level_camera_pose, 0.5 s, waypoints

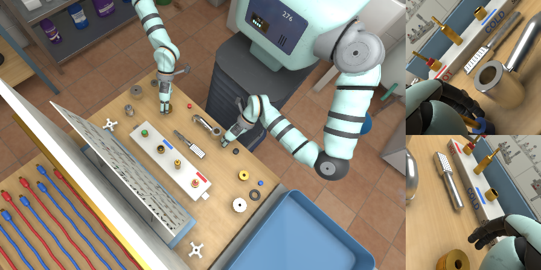R -73 838 471, 0 100 0, -16 0 -99, 57, tips 12 4 104, 20 74 105, 5 74 105. L 172 860 332, 0 100 0, 69 0 72, 18, tips 13 -23 105, 20 -54 105, 5 -54 105. Base. Camera 881, 8 92 38, 100 -9 0
R482710368500600500484500401057t500500500i500500500m500500500 L543715333500600500569500572018t500500500i500500500m500500500 B500500500

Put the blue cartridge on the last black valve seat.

R482710368500600500484500401058i500501500 L543715333500600500569500572001t502479492i498510497m499510496
